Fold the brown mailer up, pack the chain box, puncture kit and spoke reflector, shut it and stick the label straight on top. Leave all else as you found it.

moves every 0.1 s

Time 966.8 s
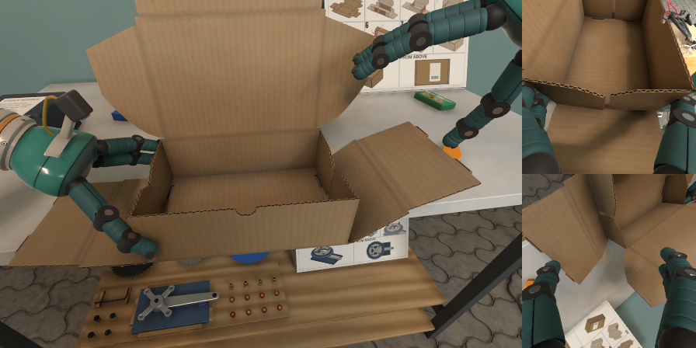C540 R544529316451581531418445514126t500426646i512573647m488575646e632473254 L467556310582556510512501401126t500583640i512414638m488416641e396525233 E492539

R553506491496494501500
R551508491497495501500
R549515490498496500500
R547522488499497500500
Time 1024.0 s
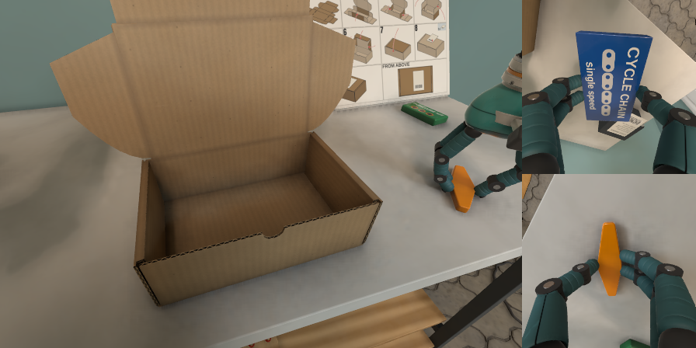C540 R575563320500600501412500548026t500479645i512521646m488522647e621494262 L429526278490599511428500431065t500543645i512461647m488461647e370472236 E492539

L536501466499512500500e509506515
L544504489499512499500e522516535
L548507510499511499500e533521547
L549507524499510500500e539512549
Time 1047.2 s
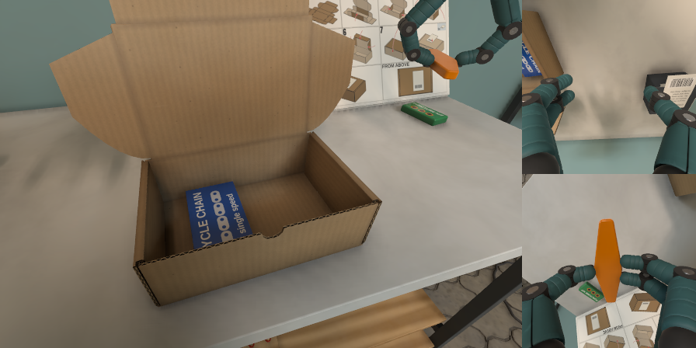C540 R561526339500600501403500526028t500476629i512520630m488520630e605482283 L429520292498599514401500486092t500555646i512446647m488446647e370467239 E492539

R517498448499490500500
R514499447499490500500
R508500447499489500500
R490503454499489500500
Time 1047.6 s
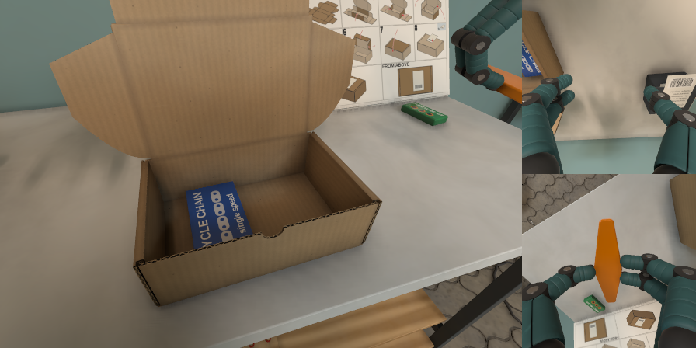C540 R566526320500600501401500512028t500476629i512520630m488520630e620480269 L429520292498599514401500486092t500555646i512446647m488446647e370467239 E492539

R471505463499489500500
R456508476499490500500e485502516
R449508487499492501500e474504525
R446508492499493501500e467504529
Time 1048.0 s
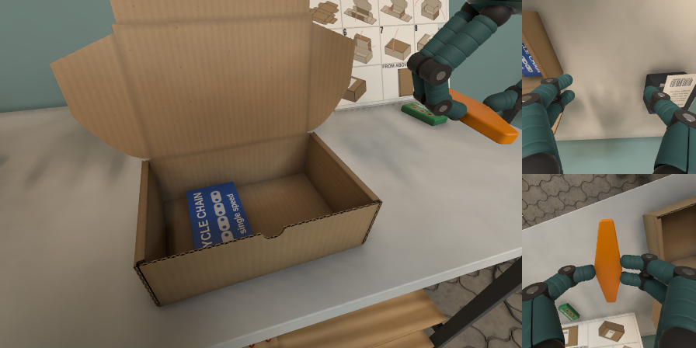C540 R546529308500600501400500496028t500476629i512520630m488520630e615482274 L429520292498599514401500486092t500555646i512446647m488446647e371467239 E492539

R447509492499493500500e464504529
R447508493500493500500e461507527
R447508493500493501500
R447508493500492501500e456505522
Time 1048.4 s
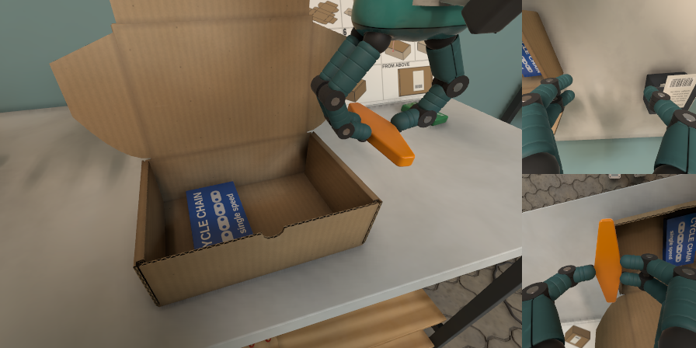C540 R523533304500600500401500485028t500476629i512520630m488520630e598485286 L429520292498599514401500486092t500555646i512446647m488446647e371467239 E492539

R447509493500492500500e455497521
R447508492500493500500e453500517
R447509492500493501500e452506512
R450515494500493501500
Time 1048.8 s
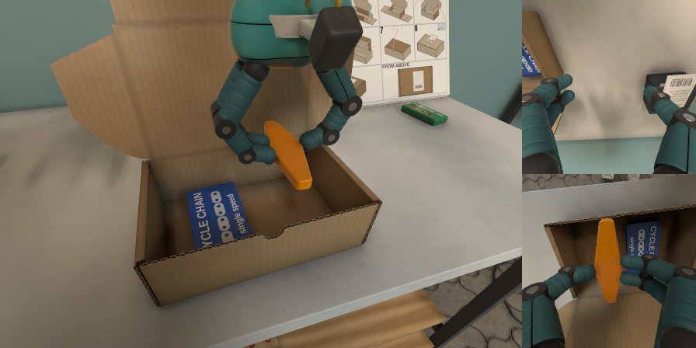C540 R501537301500600500403500474028t500476629i512520630m488520630e577486293 L429520292498599514401500486092t500555646i512446647m488446647e371467239 E492539

R454522496500493501500
R469534501
R484543505501498500500
R495541506
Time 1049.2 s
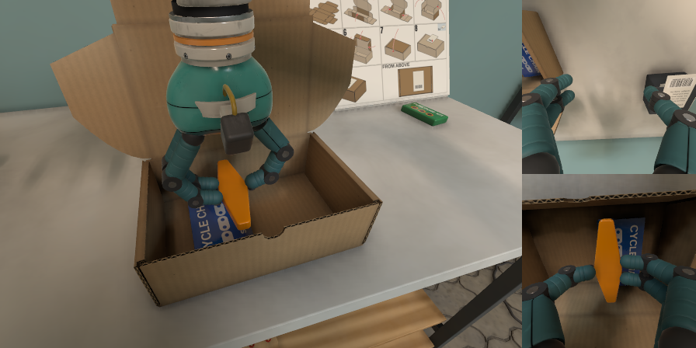C540 R490550301501600500405501469028t500476629i512520630m488520630e564493293 L429520292498599514401500486092t500555646i512446647m488446647e371468239 E492539

R499532505
R500524503
R499518502
R499509501t500503500i500496499m500497499
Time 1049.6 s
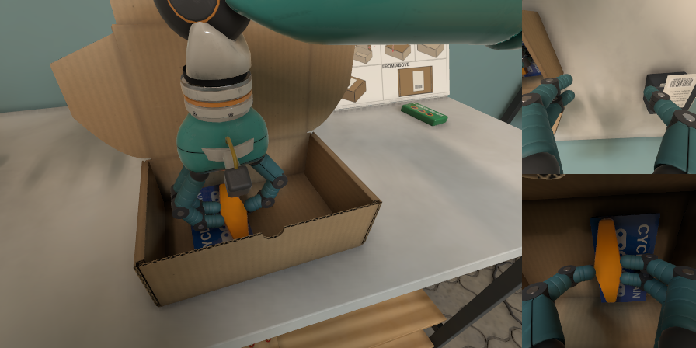C540 R489562303500600500405500469028t500476629i512520630m488520630e562498291 L429520292498599514401500486092t500555646i512446647m488446647e371467239 E492539

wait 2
Rt500502500i500498499m500498499
Rt500501500i500499500m500499500
Rt500499500i500501500m500501500
Rt500498500i500502500m500502500
Rt500497500i500504500m500504500
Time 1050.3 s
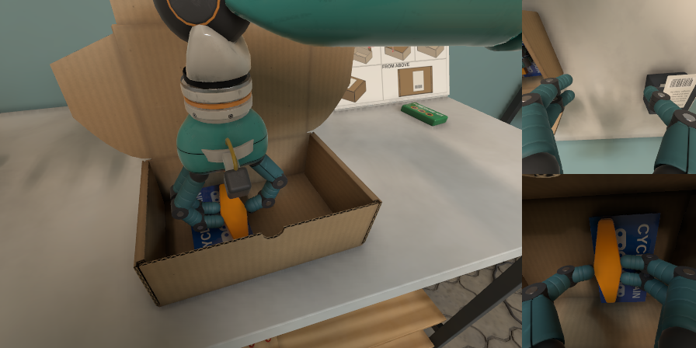C540 R489562303500600501405500468030t500474630i512521630m488521630e562498291 L429520292498599514401500486092t500555646i512446647m488446647e371468239 E492539

R501501501t500495501i500505500m500505500
Rt500495500i500507500m500507500
Rt500497499
Rt500499499i500505500
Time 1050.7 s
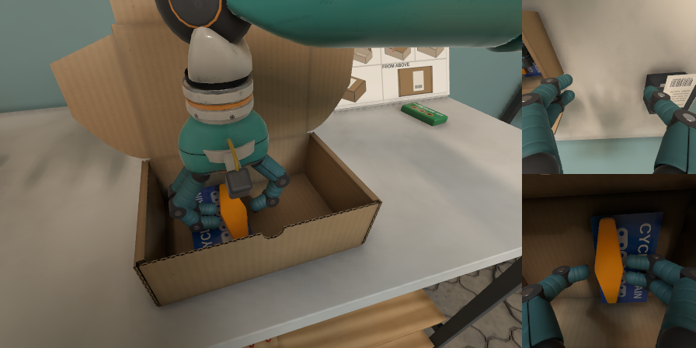C540 R489562303500600501405500469041t500469630i512527630m488528630e563498291 L429520292498599514401500486092t500555646i512446647m488446647e371467239 E492539

Ri500504501
hold
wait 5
R500499499
R500492499
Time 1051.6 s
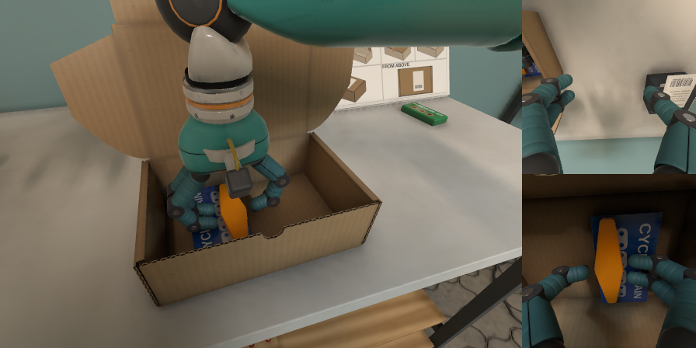C540 R489562303500600500405500469044t500469629i512530630m488529630e563498291 L429520292498599514401500486092t500555646i512446647m488446647e371467239 E492539

R500482500
R500471499i500499500
R502464496
R507458496500501500500
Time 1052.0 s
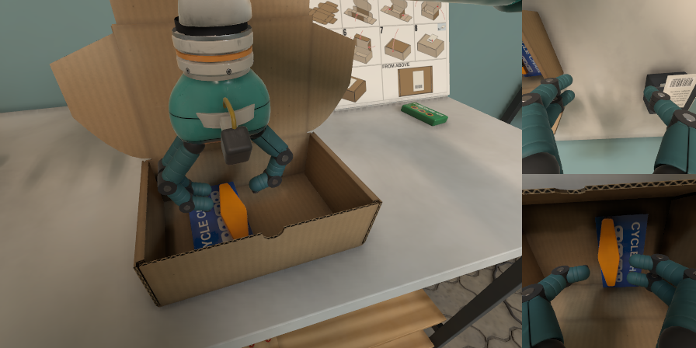C540 R489551302500600501405500469044t500469629i512530631m488529630e564493293 L429520292498599514401500486092t500555646i512446647m488446647e371467239 E492539

R514455496
R528464499501502500500
R541475503502503501500
R548483506503504501500
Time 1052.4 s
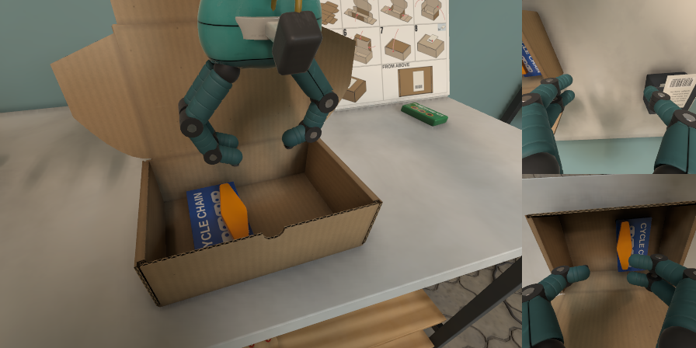C540 R500535302499600503404500472044t500469629i512530631m488529630e575486294 L429520292498599514401500486092t500555646i512446647m488446647e371467239 E492539

R550484506503505500500e549485490
R550485506503505500500
R549485506503504500500
R549486506503504500500
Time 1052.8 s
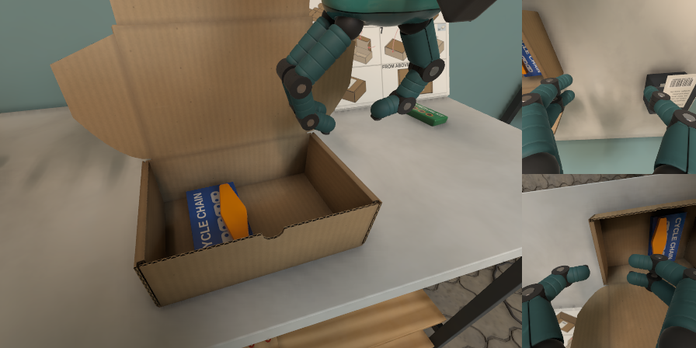C540 R522529305498600508402500478044t500469629i512530631m488529630e596480288 L429520292498599514401500486092t500555646i512446647m488446647e371468239 E492539

R549486506503504501500
R547486506503504501500
R544486505502504500500
R534489504502503500500
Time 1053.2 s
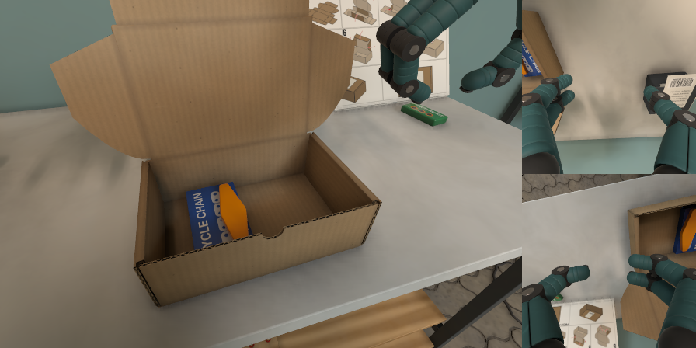C540 R542523308498599513401500484044t500469629i512530631m488529630e614473277 L429520292498599514401500486092t500555646i512446647m488446647e370468239 E492539

R523493503501502500500
R511497502
hold
hold
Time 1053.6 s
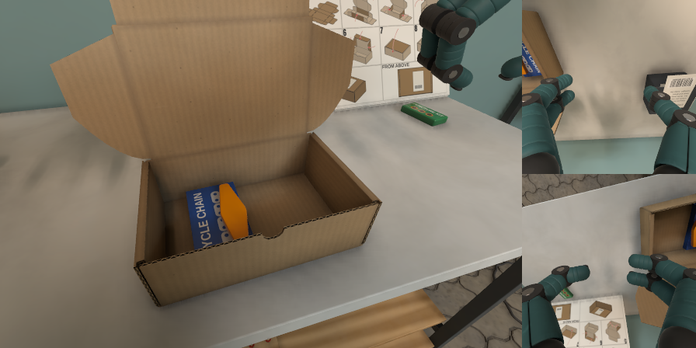C540 R548521308497599514401499486044t500469629i512530631m488529630e619470273 L429520292498599514401500486092t500555646i512446647m488446647e371468239 E492539

hold
Rt500497503i500503502m500504503
Rt500481509i500519509m500520510
Rt500458508i500546509m500547510
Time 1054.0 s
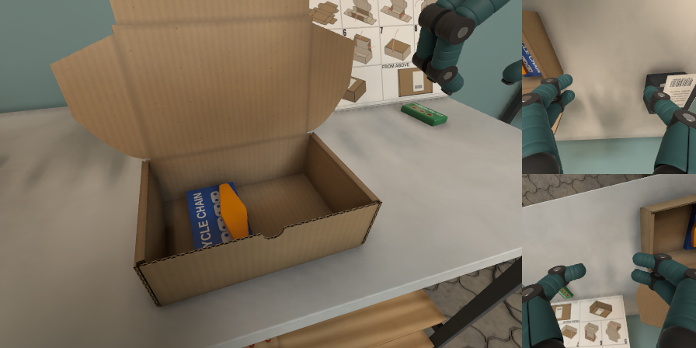C540 R548521309498599514401500486067t500457636i512542638m488541638e619470273 L429520292498599514401500486092t500555646i512446647m488446647e371468239 E492539

Rt500443497i500562497m500562497
Rt500450488i500551488m500552488
Rm500529487
Rt500487492i500511493
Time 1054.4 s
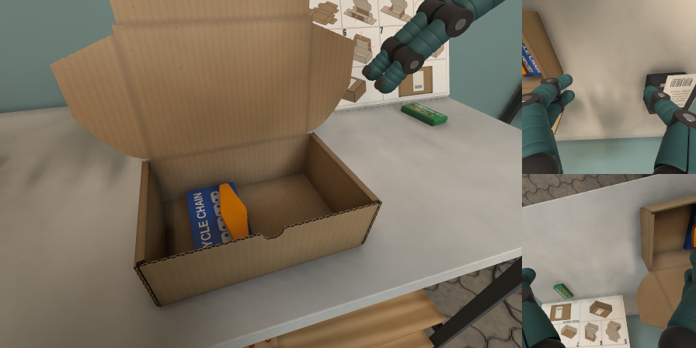C540 R548521309498599514401500486126t500401628i512600630m488601630e619470273 L429520292498599514401500486092t500555646i512446647m488446647e371468239 E492539

hold
hold
B500499501
B499496505
B497491510
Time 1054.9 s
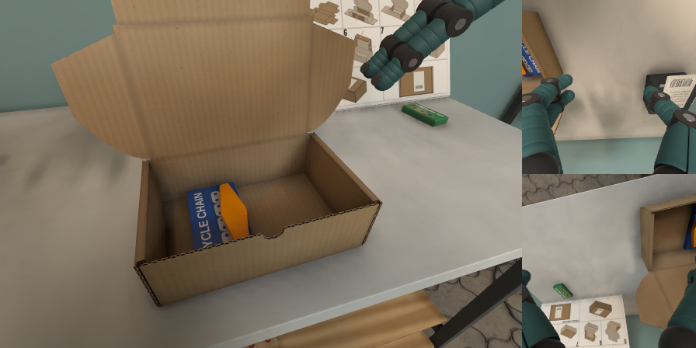C540 R548521309498599514401500486126t500399626i512603628m488602629e619470273 L429520292498599514401500486092t500555646i512446647m488446647e371468239 E492539

B496487515
B495482519
B494478524
B493475528
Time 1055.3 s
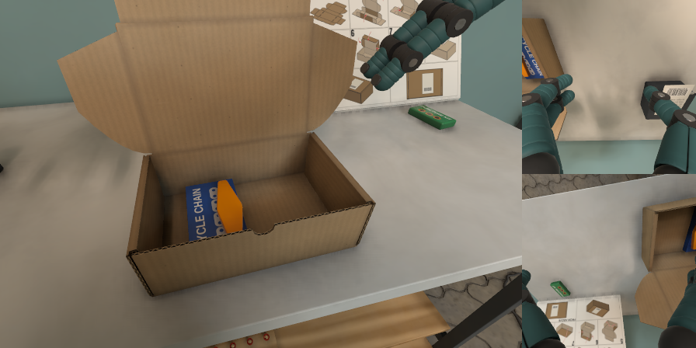C540 R548521309498599514401500486126t500399626i512603628m488602629e619470273 L429520292498599514401500486092t500555646i512446647m488446647e371468239 E492539

B492471532
B492468535
B491466538
B491465539
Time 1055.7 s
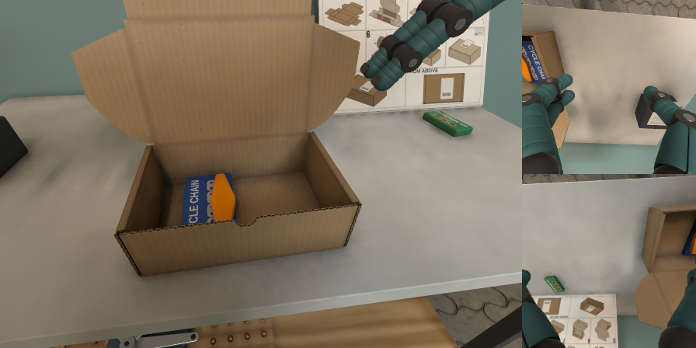C540 R548521309498599514401500486126t500399626i512603628m488602629e619470274 L429520292498599514401500486092t500555646i512446647m488446647e372468236 E492539

B491463541
B490462542
B490462543
B490462543
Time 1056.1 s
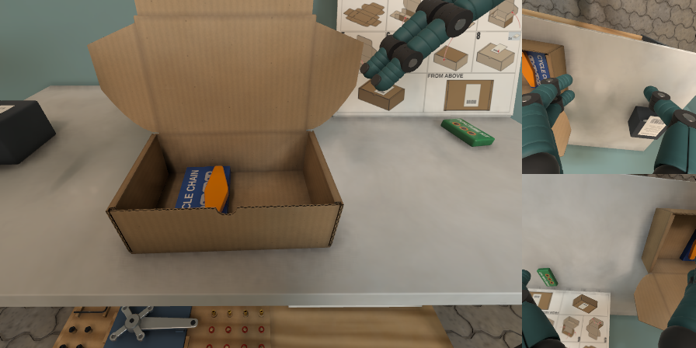C540 R548521309498599514401500486126t500399626i512603628m488602629e618470273 L429520292498599514401500486092t500555646i512446647m488446647e371468239 E492539

B491462542
B491464540
B491466537
B492469534
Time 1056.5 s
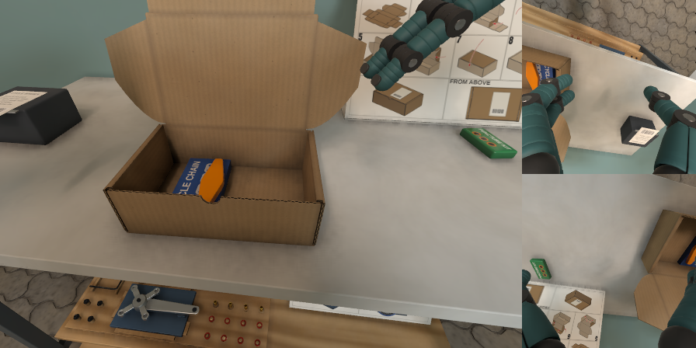C540 R548521309498599514401500486126t500399626i512603628m488602629e618470273 L429520292498599514401500486092t500555646i512446647m488446647e370468238 E492539

B493472531
B493476527
B494479524
B495483519
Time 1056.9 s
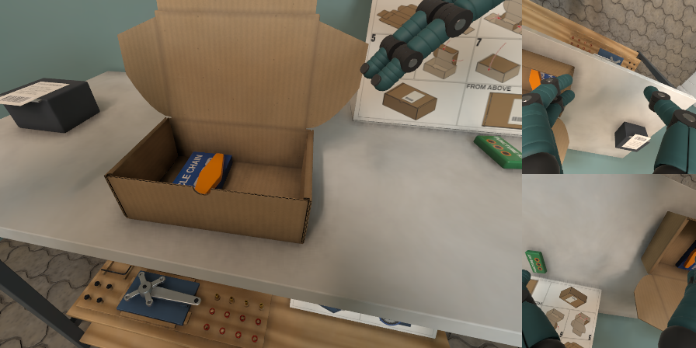C540 R548521309498599514401500486126t500399626i512603628m488602629e618470273 L429520292498599514401500486092t500555646i512446647m488446647e370468239 E492539

B496488514
B498492508
B499497504
hold
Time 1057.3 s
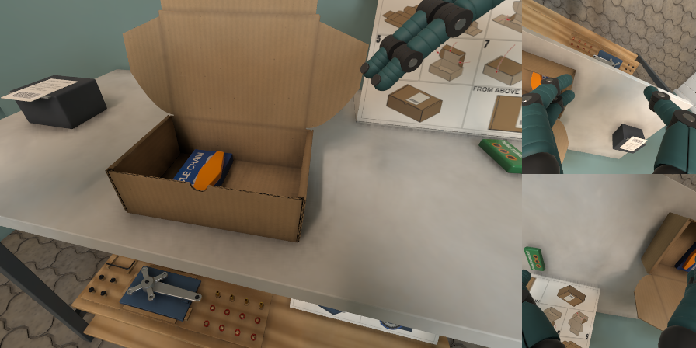C540 R548521309498599514401500486126t500399626i512603628m488602629e618470273 L429520292498599514401500486092t500555646i512446647m488446647e370468239 E492539

hold
hold
hold
R512503505500502500500t500503503i500496503m500496502
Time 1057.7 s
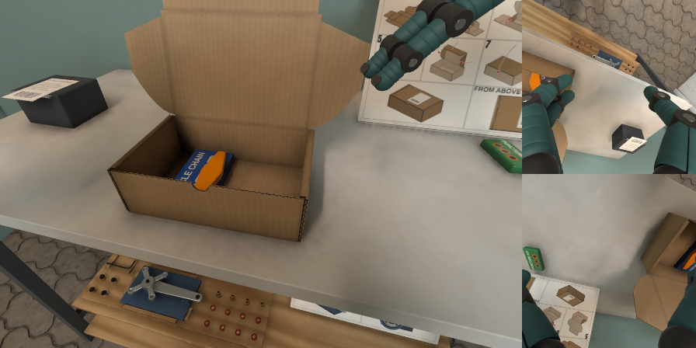C540 R548521309498599514401500486126t500399626i512603628m488602629e619470273 L429520292498599514401500486092t500555646i512446647m488446647e371468239 E492539

R524507511500503500500t500512510i500486508m500487508
R535510516500505500500t500512510i500487508
R543512520500506500500t500511509i500488508m500488508
R548513522500507500500t500510508i500488508m500490507
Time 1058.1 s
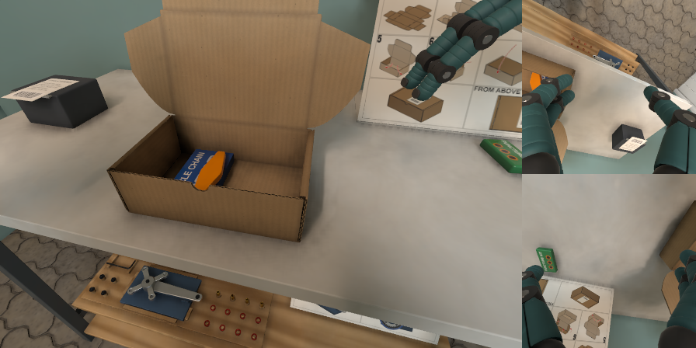C540 R562525315499599513400500493126t500410636i512589637m488590637e625469265 L429520292498599514401500486092t500555646i512446647m488446647e371468239 E492539

R549514522500507500500t500510507i500488508m500487508
R549514522500507500500t500512507i500487507m500487507
R549514522501507500500t500512505i500488505m500487505
R549514522501508500500t500509503i500489503m500489503
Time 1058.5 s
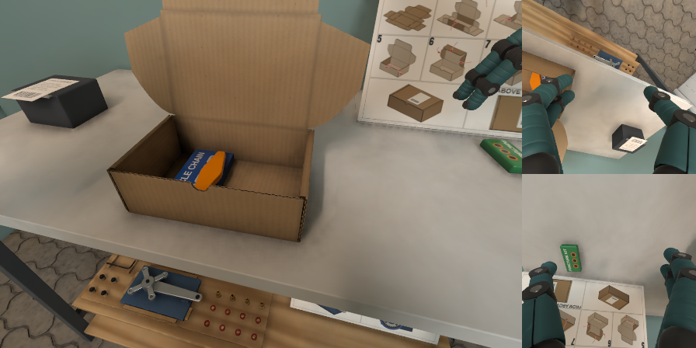C540 R581530324500599513400499502126t500422644i512577645m488577645e630467258 L429520292498599514401500486092t500555646i512446647m488446647e371468239 E492539

R548514522500508499500t500506501i500489501m500489501
R547513522500507499500t500504500i500488500m500487500
R543513520500506500500t500504500i500489500m500488500
R534510516501505500500t500510500i500489500m500488500
